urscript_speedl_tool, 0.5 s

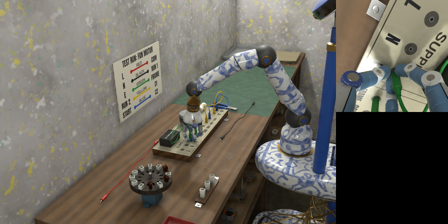R 62 815 1503, -8 100 5, -89 -9 45, 10, tips 0 -11 146, 12 7 147, -12 7 148. Base. Camera 866, -2 41 91, 100 6 0

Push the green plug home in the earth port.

speedl(in_tool([0.000, 0.000, -0.012, 0.00, 0.00, 0.00]), a=5)
rq_move(196)
set_thumb([0.000, -0.034, -0.001])
set_index([0.025, 0.014, -0.001])
set_middle([-0.027, 0.015, -0.002])
set_base([0.000, 0.000, 0.000])
